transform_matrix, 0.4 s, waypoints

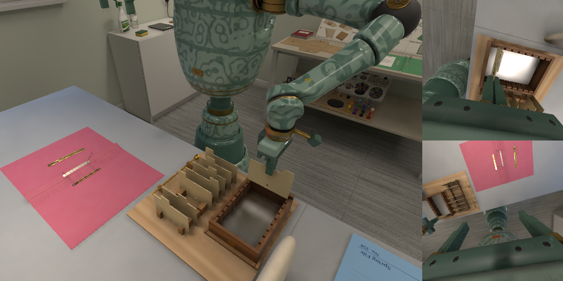R 410 -35 1269, 0 0 -100, 0 -100 0, 110. L 324 435 906, 0 0 -100, 100 5 0, 1. Base. Camera 802 623 1389, -60 -51 -62, -65 76 0
right matrix: 1.000 0.000 -0.001 0.410 0.000 -1.000 0.000 -0.035 -0.001 0.000 -1.000 1.269; gripper: 0.110
left matrix: -0.053 0.999 0.001 0.324 0.999 0.053 0.001 0.435 0.001 0.001 -1.000 0.906; gripper: 0.001
base: 0.000 0.000 0.000

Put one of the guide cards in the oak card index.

right matrix: 1.000 0.000 -0.001 0.410 0.000 -1.000 0.000 -0.034 -0.001 0.000 -1.000 1.269
left matrix: -0.056 0.998 0.000 0.324 0.998 0.056 0.009 0.435 0.009 0.001 -1.000 0.886; gripper: 0.000
base: 0.000 0.000 -0.001
